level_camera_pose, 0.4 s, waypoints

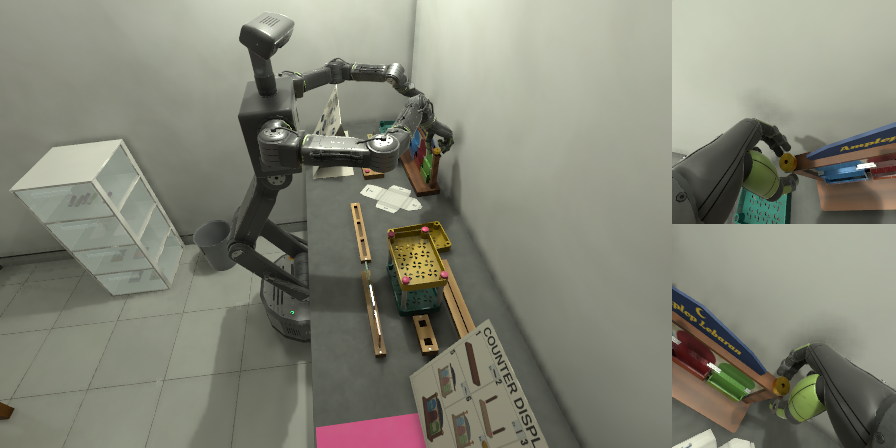R 328 719 1122, -1 100 -1, 99 2 17, 34, tips 15 22 125, 24 71 125, 6 71 126, -10 41 66, -22 39 59. L 295 716 1419, 0 100 -1, -91 0 -41, 33, tips 15 -23 124, 23 -71 125, 6 -70 125, -10 -40 65, -21 -39 58. Base. Camera 925, -6 69 72, 100 8 0
R582680531499600499599502517034t500500500i500500500m500500500r500500500l500500500 L574679605500600499409500459033t500500500i500500500m500500500r500500500l500500500 B500500500

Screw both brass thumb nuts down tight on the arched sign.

R583679530499600500580501560034 L574679604500600499439499421033r500500501l500500502
